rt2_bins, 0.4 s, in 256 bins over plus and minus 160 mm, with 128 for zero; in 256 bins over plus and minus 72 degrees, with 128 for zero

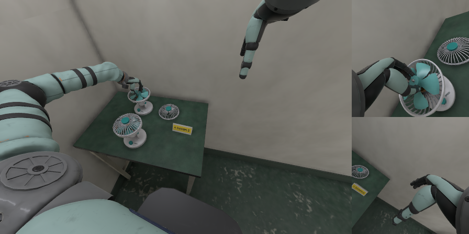R 406 -2 467, 0 0 -100, 100 0 0, 81, tips 13 -10 103, 18 89 104, 3 90 105. L 558 467 143, 0 0 -100, -98 21 0, 24, tips 13 -19 104, 17 -57 105, 3 -55 105. Base. Camera 118 33 595, 58 26 -77, 37 -93 -4

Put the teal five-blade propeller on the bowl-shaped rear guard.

0 128 128 128 128 128 128 0 128 128 128 128 128 128 128 128 128 77 148 135 128 128 116 132 128 131 128 128 121 128 128 120 128 128 128 128
